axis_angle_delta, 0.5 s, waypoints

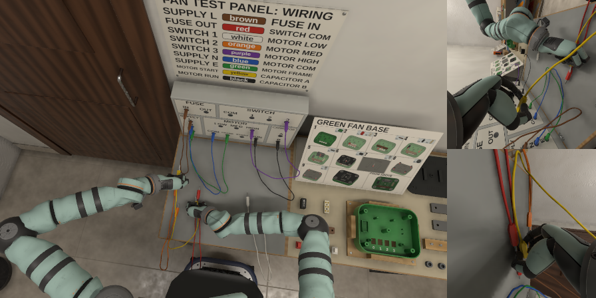R 418 126 4, 63 12 -76, -19 98 0, 0, tips 15 30 89, 17 44 89, 5 37 60. L 471 181 177, 62 -2 -78, 0 100 -3, 1, tips 15 -29 90, 16 -48 91, 6 -38 52. Base. Camera 223 -11 1146, 35 5 -93, 14 -99 0

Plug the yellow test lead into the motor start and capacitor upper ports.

right position: 0.0 0.0 0.0; thumb: 0.2 1.4 -0.6; index: 0.2 -1.2 -0.6; middle: 0.0 0.0 -0.6
left position: 0.0 0.0 0.0; gripper: 0.0; thumb: 0.1 -0.8 -0.3; index: 0.1 0.7 -0.4; middle: 0.0 0.0 0.0
base: 0.0 0.0 0.0
